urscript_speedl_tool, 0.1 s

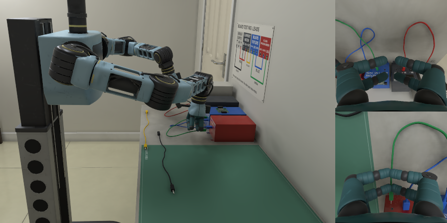R 119 473 1115, -11 99 -1, -7 0 100, 0, tips 19 -6 107, 19 3 104, -19 6 108, -19 -6 108. L 57 396 1331, 32 95 4, -7 -2 100, 12, tips 19 14 109, 19 -14 109, -19 -14 109, -19 14 109. Base. Camera 509, 1 33 95, 100 -3 0

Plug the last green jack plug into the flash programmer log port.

speedl(in_tool([-0.059, 0.005, -0.003, 0.00, 0.10, 0.00]), a=5) # right
rq_move(255) # right
set_thumb([0.000, 0.000, 0.000]) # right
set_index([0.000, 0.000, 0.000]) # right
set_middle([0.000, 0.000, 0.000]) # right
set_ring([0.000, 0.000, 0.000]) # right
speedl(in_tool([0.000, 0.000, 0.000, 0.00, 0.00, 0.00]), a=5) # left
rq_move(227) # left
set_thumb([0.000, 0.000, 0.000]) # left
set_index([0.000, 0.000, 0.000]) # left
set_middle([0.000, 0.000, 0.000]) # left
set_ring([0.000, 0.000, 0.000]) # left
set_base([0.000, 0.000, 0.00])
